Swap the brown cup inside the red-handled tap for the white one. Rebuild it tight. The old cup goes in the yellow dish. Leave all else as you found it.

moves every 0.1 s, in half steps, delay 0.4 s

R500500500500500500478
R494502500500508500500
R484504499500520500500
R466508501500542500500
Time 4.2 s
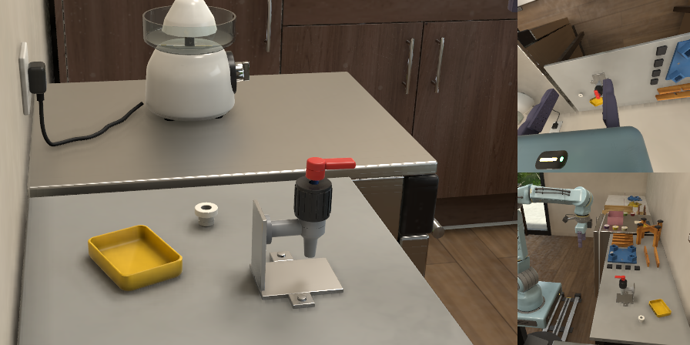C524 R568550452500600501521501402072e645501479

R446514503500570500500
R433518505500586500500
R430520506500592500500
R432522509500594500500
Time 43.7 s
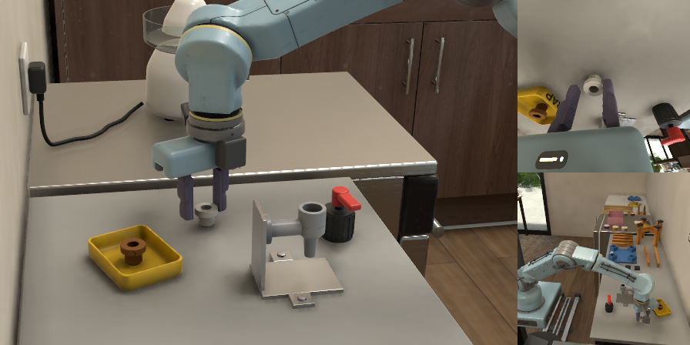C524 R486619491500600500581500559036e563543504

hold
hold
R500500500500500500496
hold
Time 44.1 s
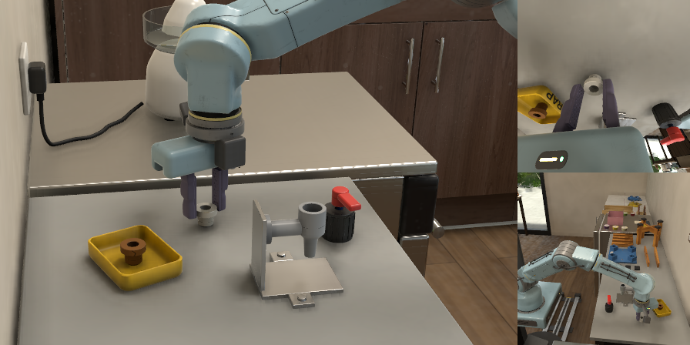C524 R486619491500600500580500559027e563543504

hold
R503486499
R506468496500498500500
R522448478500492500500
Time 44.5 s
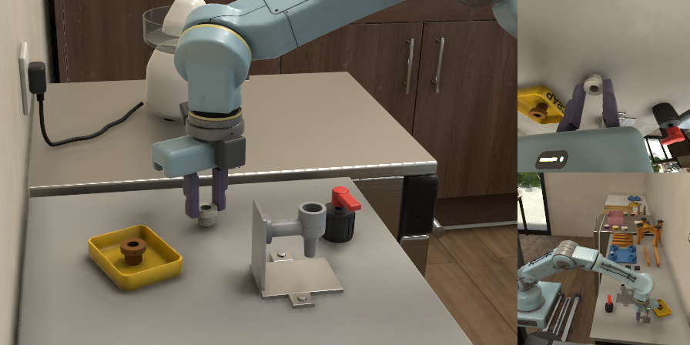C524 R486619491500600500581500559027e563543504

R541434459500486500500
R560428440500478500500
R570434431501474498500
R576442424501472498500
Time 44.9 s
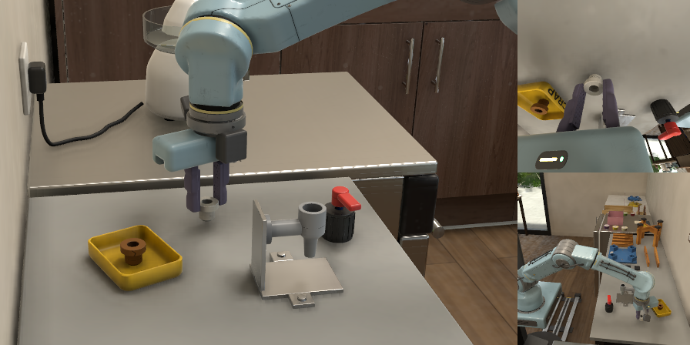C524 R487614490500600500580500560027e565539503

R579450423500472500500
R569464433500476500500
R555478445498480499500
R536492462499486497500
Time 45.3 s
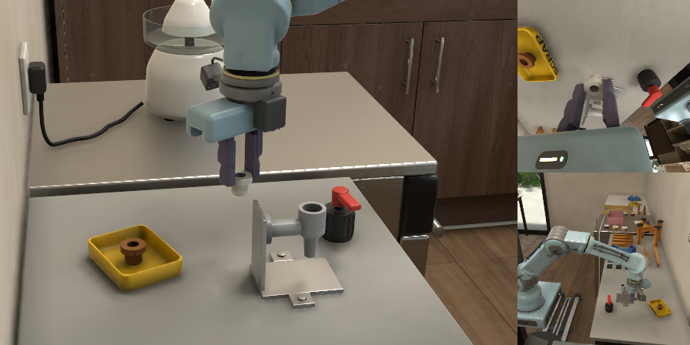C524 R498601479500600500570500571027e574529499

R519502481500492500500
R507506492
R503502499500500500500
hold
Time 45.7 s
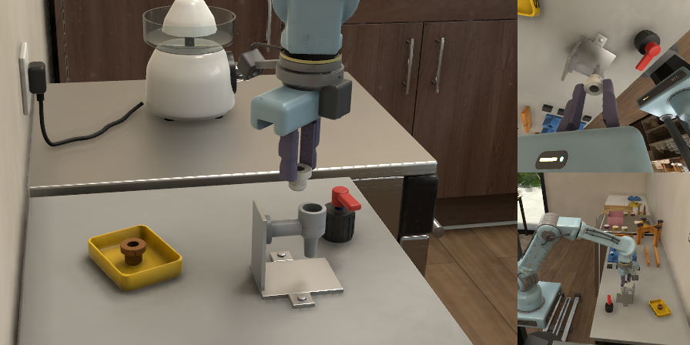C524 R513593464500600500556500583027e586519494

hold
hold
hold
R498506499
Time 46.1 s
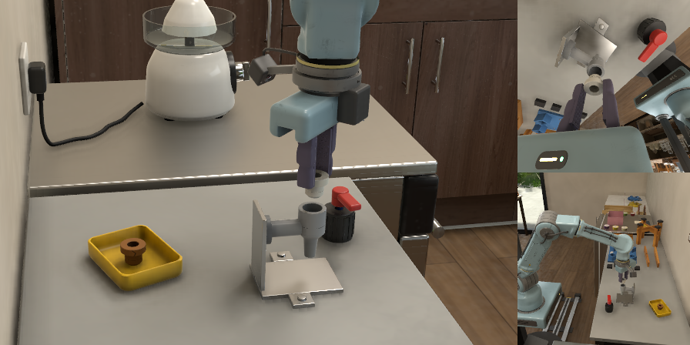C524 R516593461500600500553500585027e587518493

R497512501
R497518501
R499520502500502500500
R500520500500510500500
R501516498500518500500
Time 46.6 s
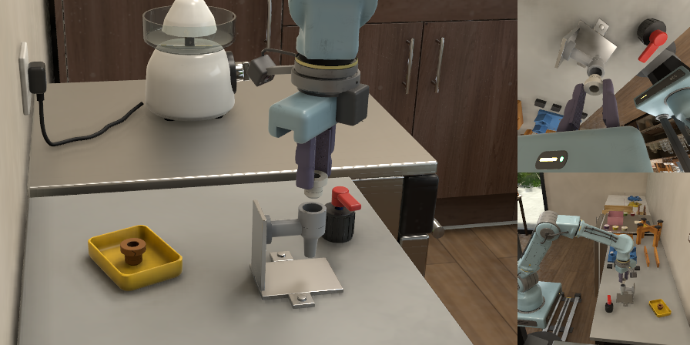C524 R515594461500600500553500585027e586519493

R502514501500522500500
R502508501500524500500
R503500499500524500500
R501502498500522500500
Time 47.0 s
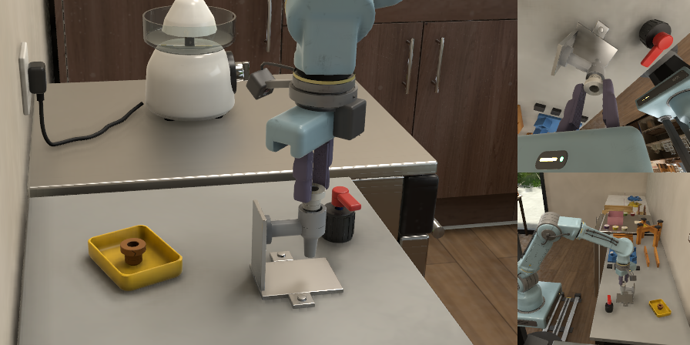C524 R515598461500600500557500582027e585519493

R501506498500522500500
R503508499500522500500
R503508499500522500500
R501508498500522500500
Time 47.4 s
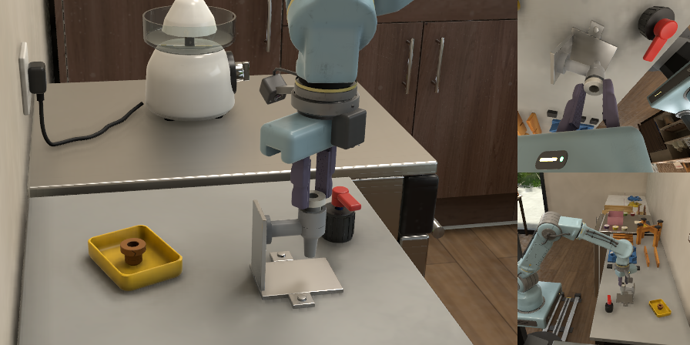C524 R516599461500600500570500571027e585519492

R501508498502522501500
R503510499500524500500
R502510501501524498500
R502508501501520498500
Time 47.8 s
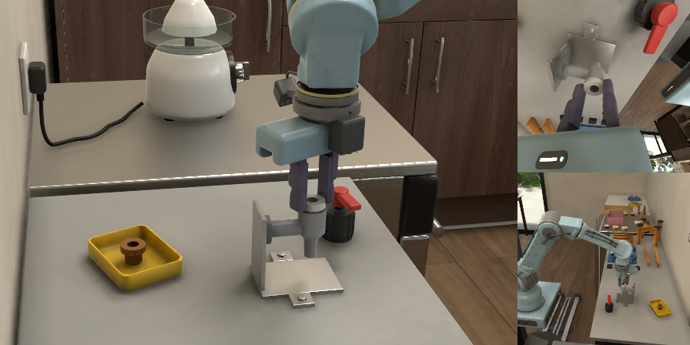C524 R516601461500600499580500560027e585519491

R500508500501514498500
hold
hold
R500500500500500500513
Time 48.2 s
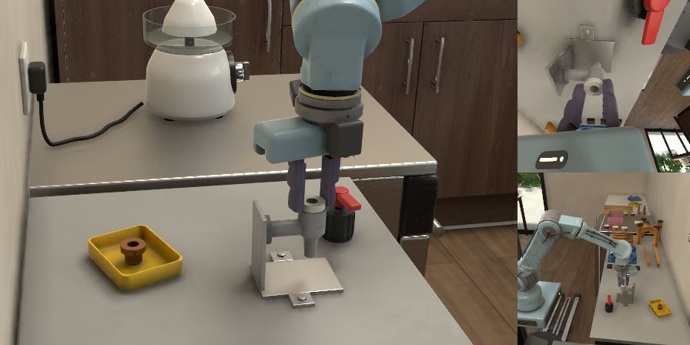C524 R516601460499600499589501545027e586518490

hold
hold
R498500499
R500498500
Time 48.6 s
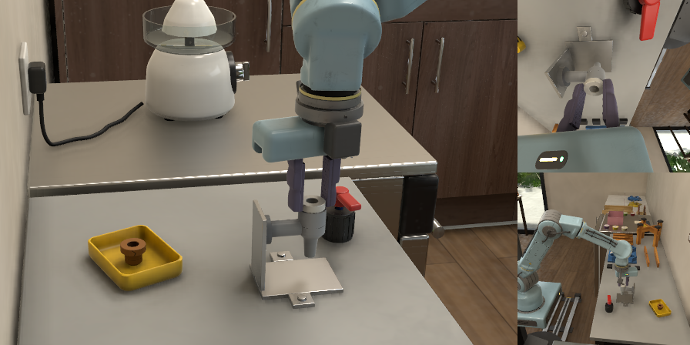C524 R517601460499600499592501540027e586518489

R506492502
R510486508501498498510
R516482529501488498500
R518484553500476500500
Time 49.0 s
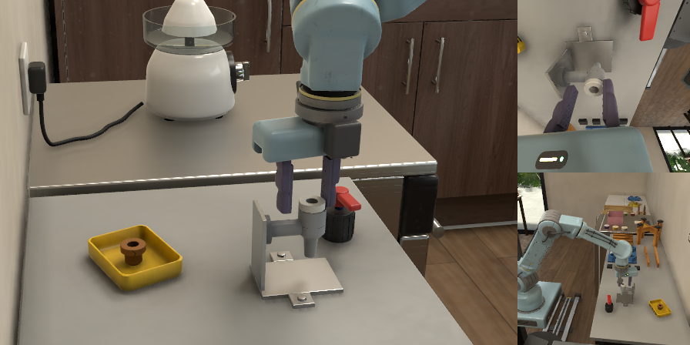C524 R517601460499600499592501540040e586518489

R527496581500462500490
R534512600500452500500
R531524597500456500500
R524526578500464500510
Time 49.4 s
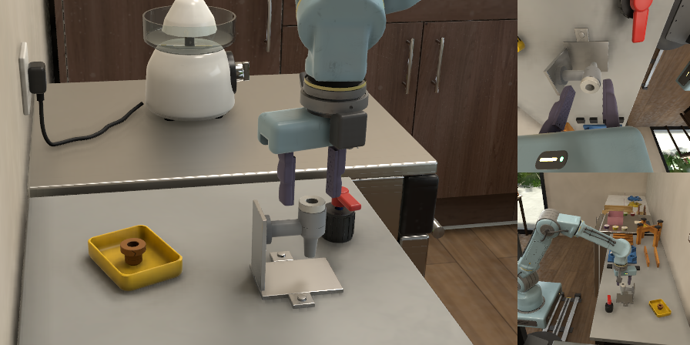C524 R518598463500600500590500543050e589517490

R516522548500478500500
R509516524500490500500
R502508507500496500500
hold
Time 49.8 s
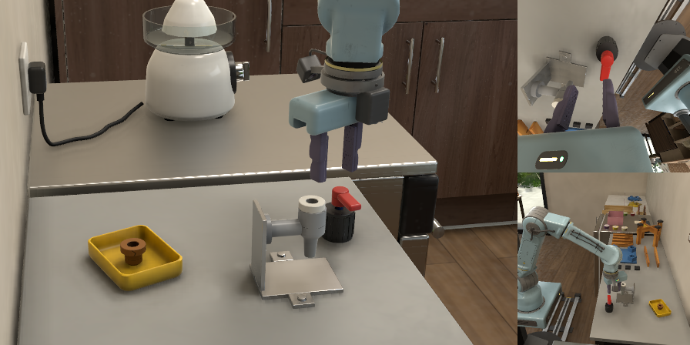C524 R526601484500600500570500571040e597513501

R500500500
hold
hold
hold
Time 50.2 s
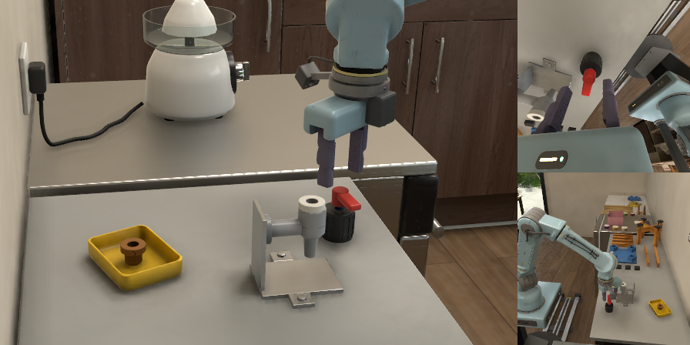C524 R527604489500600500564500577049e598513502

R500510500
R500522500
R499540502
R499556502
R500558500
R501552498
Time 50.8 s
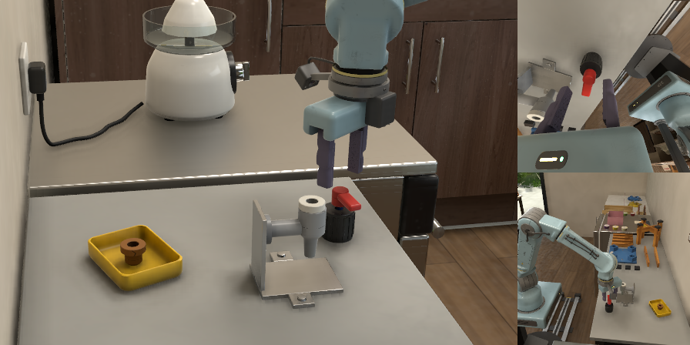C524 R527604489500600500564500576049e597513502

R498538499
R497528497500500500496
R496512494
R496504494
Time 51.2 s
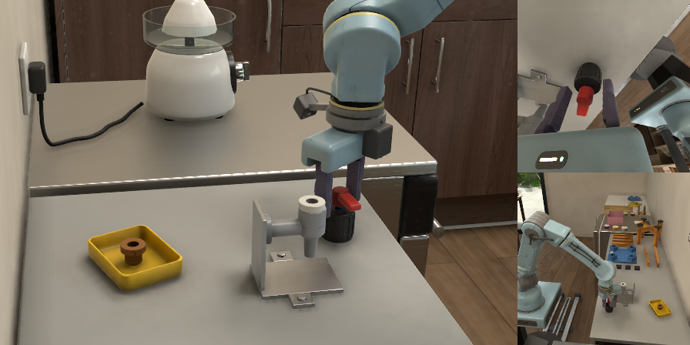C524 R527615489500600500564500576049e592517504

hold
hold
R500498500500500500460
R500498500500500500460
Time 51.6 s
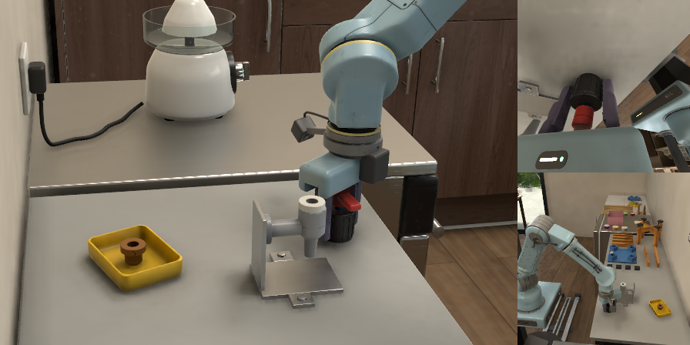C524 R527621488500600500564500576045e588519504

R500500500500500500461
hold
hold
hold
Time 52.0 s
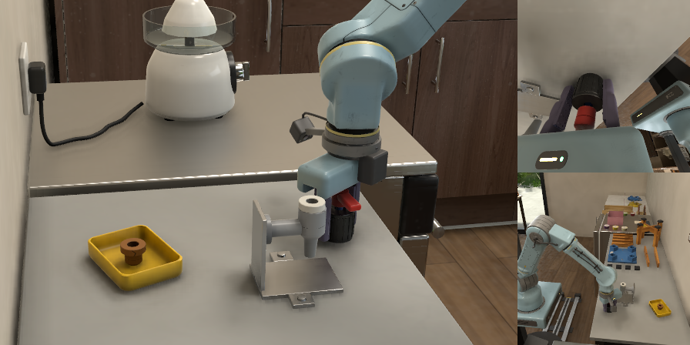C524 R526621488500600500564500576039e588519504

hold
hold
R500488500
R499470497
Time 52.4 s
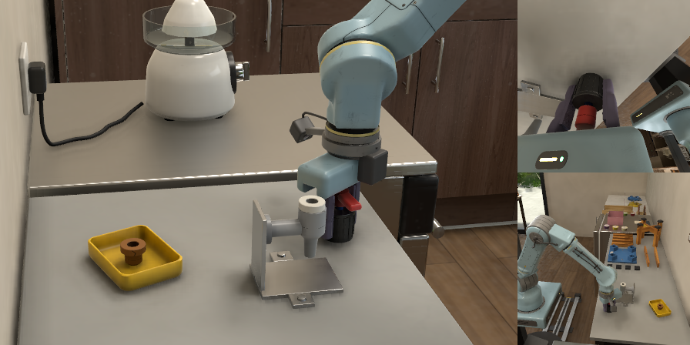C524 R526621488500600500564500576037e588519504

R495444490500496500500
R491424478500490500500
R484412461500482500500
R475410443500476500500
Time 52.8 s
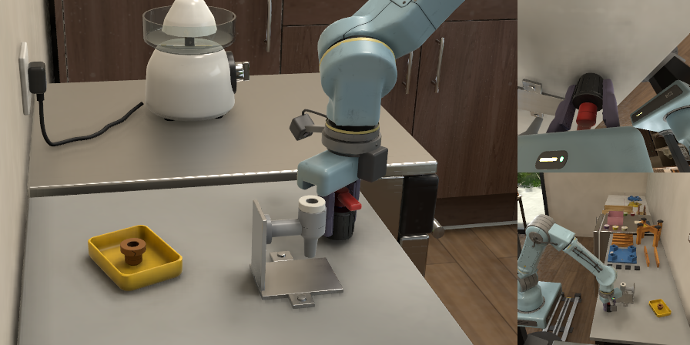C524 R526618488500600500564500576037e590518504

R471418431500472500500
R467428423500468500500
R469452430500470500500
R474474440500476500500
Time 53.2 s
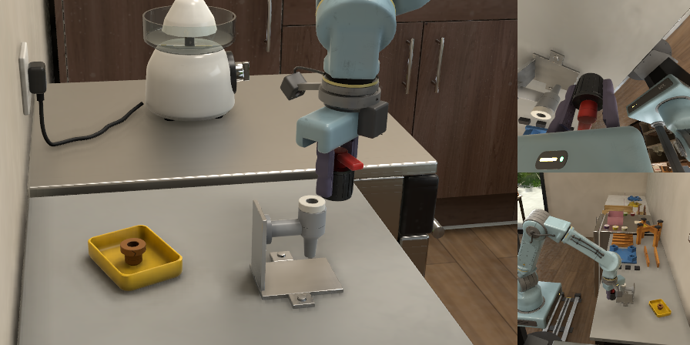C524 R524603481500600500557500582037e594515501

R484496465500486500500
R492508485500492500500
hold
hold
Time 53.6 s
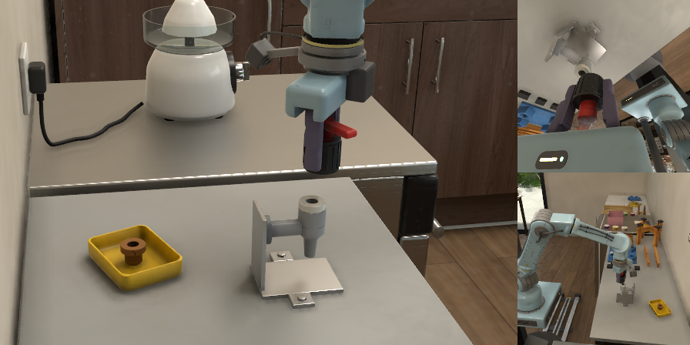C524 R516589465500600500535500594037e589517495

R500500500
hold
hold
hold
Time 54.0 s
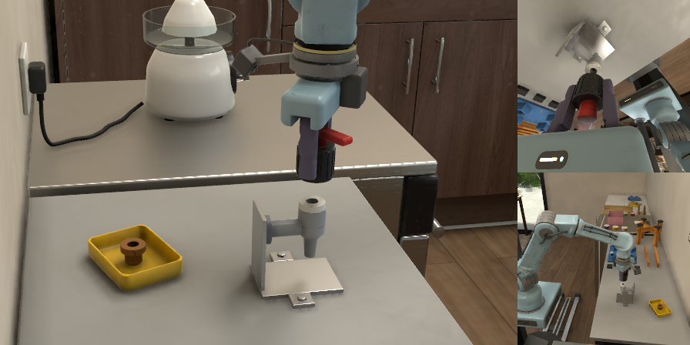C524 R515590463500600500532500595037e587518494

R500504500
R498512499
R497518501
R497522501
R500520500
R500518500
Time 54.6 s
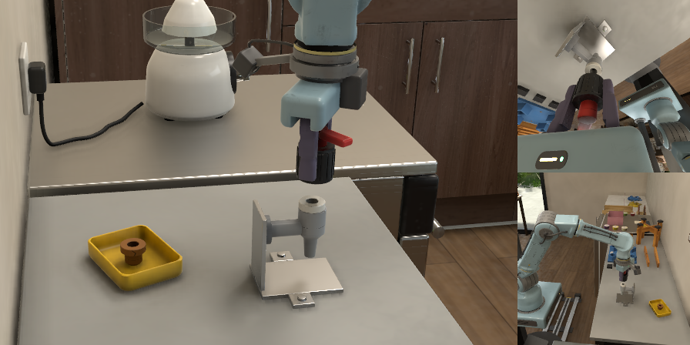C524 R515591463500600500532500595037e587518494

R500514500
R500510500
R500508500
R500506500
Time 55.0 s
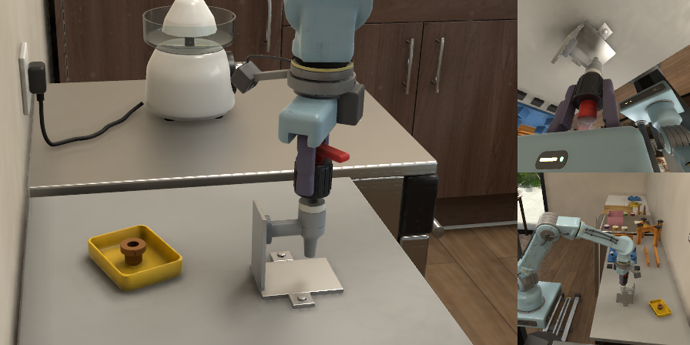C524 R515595463500600500532500595037e586519494

R500506500
R500506500
R500506500
R500506500
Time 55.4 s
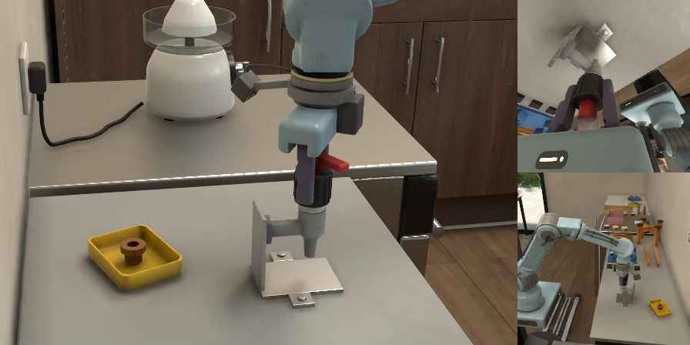C524 R515597463500600500532500595037e585520495

R500506500
R500506500
R500506500
hold
